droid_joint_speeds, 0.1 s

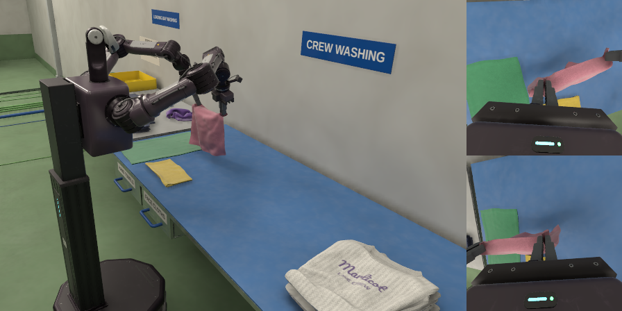R joints 126 35 -108 90 -73 26 149, 568 -127 1099, 22 24 -95, 2 -97 -24, 4. L joints 129 30 -110 97 -64 24 -36, 548 52 1102, 27 -27 -92, -35 -92 16, 4. Torso joints 688. Base. Camera -480 -1546 1629, 57 72 -39, 79 -61 2

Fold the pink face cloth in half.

[0.43, 0.22, -0.21, 0.50, 0.09, 0.19, 0.27, 1.00, 0.13, 0.07, 0.09, 0.13, -0.11, 0.23, -0.08, 1.00, 0.003, 0.000, 0.000, 0.00]
